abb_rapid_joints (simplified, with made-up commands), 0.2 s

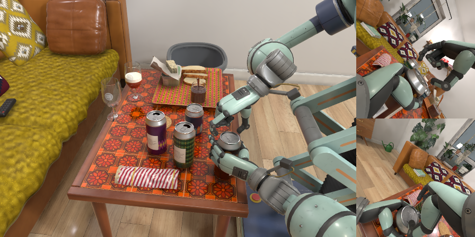R joints 45 18 -72 122 13 -91 57, 432 53 168, 11 3 -99, 91 41 11, 37, tips 15 11 113, 15 83 115, 6 44 74, -10 40 66. L joints 20 43 -73 103 75 28 49, 424 19 113, 15 -99 -1, -99 -15 -4, 43, tips 14 -24 123, 21 -97 126, 4 -65 125, -12 -78 121. Torso joints 174. Camera 508 632 641, 8 -80 -60, -99 -11 1
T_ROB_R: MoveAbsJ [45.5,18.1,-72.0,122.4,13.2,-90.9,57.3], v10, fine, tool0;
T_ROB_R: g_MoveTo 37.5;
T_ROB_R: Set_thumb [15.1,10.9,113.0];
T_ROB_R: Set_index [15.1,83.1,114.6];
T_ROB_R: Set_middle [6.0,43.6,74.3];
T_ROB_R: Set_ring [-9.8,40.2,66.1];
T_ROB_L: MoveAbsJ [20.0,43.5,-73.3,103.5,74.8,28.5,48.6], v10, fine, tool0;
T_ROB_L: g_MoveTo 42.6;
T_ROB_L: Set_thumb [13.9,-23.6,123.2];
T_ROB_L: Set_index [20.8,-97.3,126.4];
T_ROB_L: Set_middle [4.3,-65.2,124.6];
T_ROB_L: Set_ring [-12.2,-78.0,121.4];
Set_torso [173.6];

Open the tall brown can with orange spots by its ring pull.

T_ROB_R: MoveAbsJ [45.4,18.1,-72.1,122.3,13.0,-90.8,57.3], v10, fine, tool0;
T_ROB_R: g_MoveTo 37.0;
T_ROB_R: Set_thumb [15.0,10.8,113.0];
T_ROB_R: Set_middle [6.0,43.6,73.7];
T_ROB_R: Set_ring [-9.8,39.5,66.2];
T_ROB_L: MoveAbsJ [20.0,43.4,-73.2,103.5,75.0,28.3,48.2], v10, fine, tool0;
T_ROB_L: g_MoveTo 27.9;
T_ROB_L: Set_thumb [17.9,-32.6,122.1];
T_ROB_L: Set_index [21.3,-91.4,127.6];
T_ROB_L: Set_middle [4.7,-64.0,124.6];
T_ROB_L: Set_ring [-12.2,-78.2,121.5];
